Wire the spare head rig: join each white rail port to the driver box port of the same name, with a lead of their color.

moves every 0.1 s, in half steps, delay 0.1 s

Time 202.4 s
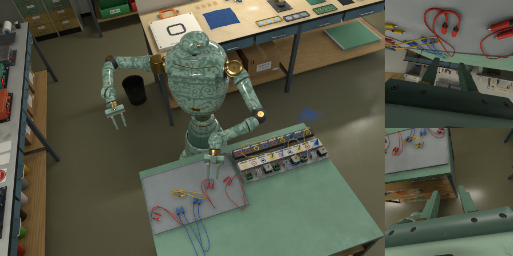C551 R358855546526571434407500463040e339816654 L492893471486557419599500483040e563851548

L501520502
L501506502
hold
hold
L500516496500500500478
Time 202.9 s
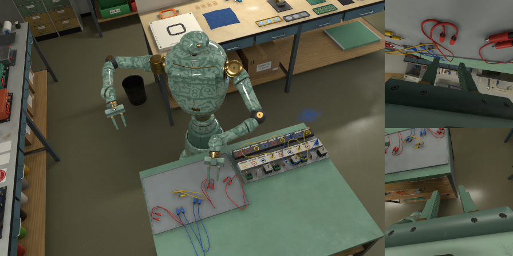C551 R358855546526571434407500463040e339816654 L492897471486557419599500483040e562853549

L499534489
L500542487
L501536488
L500522496
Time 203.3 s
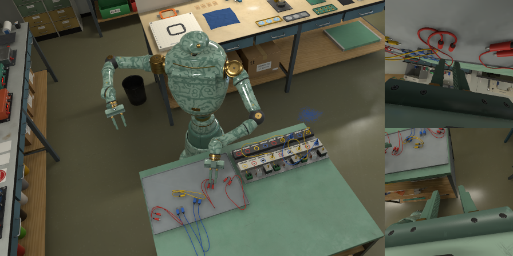C551 R358855546526571434407500463040e339816654 L491903470486557419599500483018e560855549

hold
hold
hold
L502502499
L502506499
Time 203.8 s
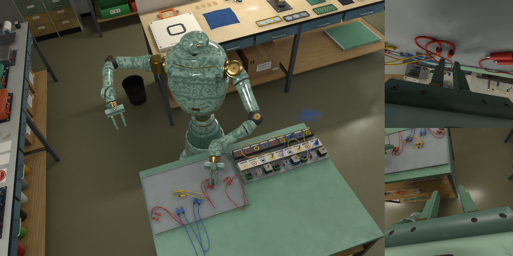C551 R358855546526571434407500463040e339816654 L491906469486557419599500483018e559856550

L502512499
L500514500501498502500
L500516500
L500516500500500500500
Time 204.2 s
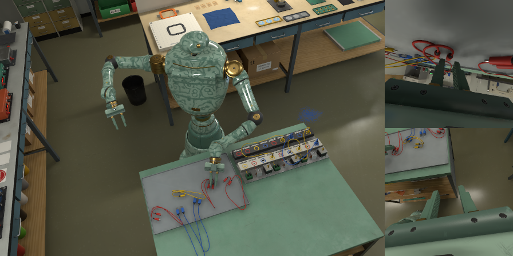C551 R358855546526571434407500463040e339816654 L492908468486557419599500484018e558857550

L501510502
hold
hold
hold
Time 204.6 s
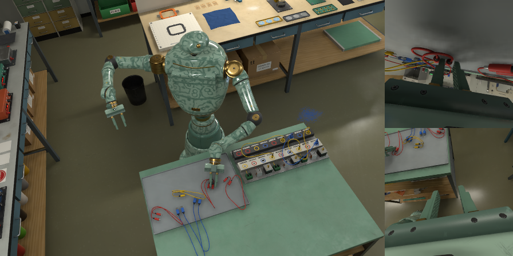C551 R358855546526571434407500463040e339816654 L492910469486557419599500484018e558858550

hold
L500502500
L500504500
hold
hold
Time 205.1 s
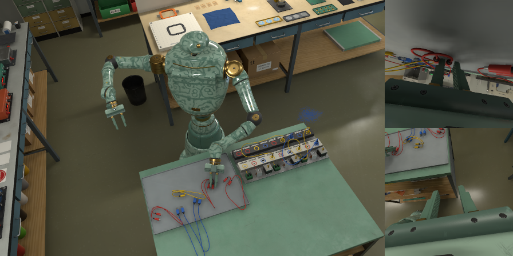C551 R358855546526571434407500463040e339816654 L492910469486557419599500484018e557858550

hold
hold
L501500502502500499482
hold
hold
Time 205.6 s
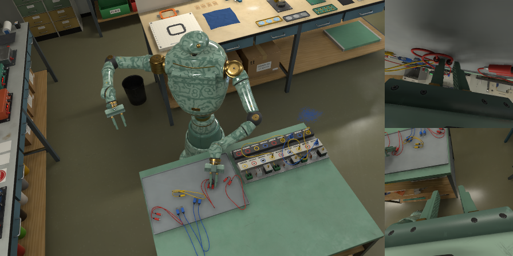C551 R358855546526571434407500463040e339816654 L491910469487558419599500484013e557858550

hold
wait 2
L500482500
L502464499
L505440502500498504500
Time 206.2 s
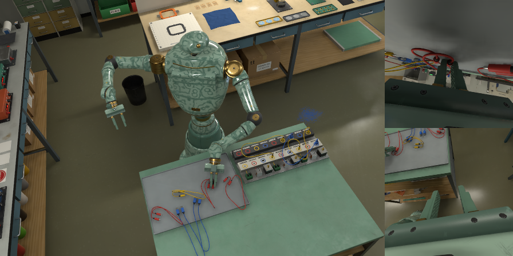C551 R358855546526571434407500463040e339816654 L491909469487558420599500484010e558858550

L510424506503494510500
L521404514508482523500
L532392521513470536500
L549386533516458551500
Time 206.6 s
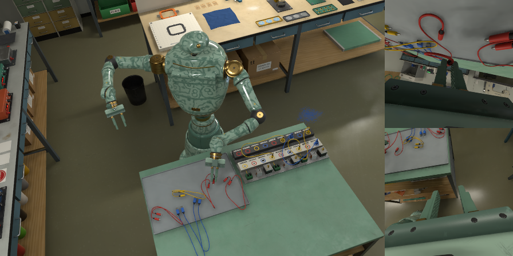C551 R358855546526571434407500463040e339816654 L494894470486559420599508489010e564853549

L565394540518452559500e562468519
L583412553521444564500e574468533
L596436564522440566500e582468547
L606462570523436567500
